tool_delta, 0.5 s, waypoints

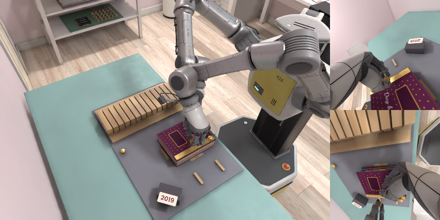R 90 769 617, -22 18 -96, 5 98 18, 0, tips 17 39 134, 17 63 135, 7 47 80, -11 43 71. L 105 756 527, -2 100 0, -56 -1 83, 9, tips 16 -36 135, 26 -60 135, 6 -61 135, -11 -47 60. Base. Camera 853, 0 75 67, 100 -1 0

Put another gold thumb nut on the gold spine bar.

R501503500501500499501t500500500i500500500m500503503r500500500 L487491512502498470491t499488497i499504499m500507497r500501500 B500500500
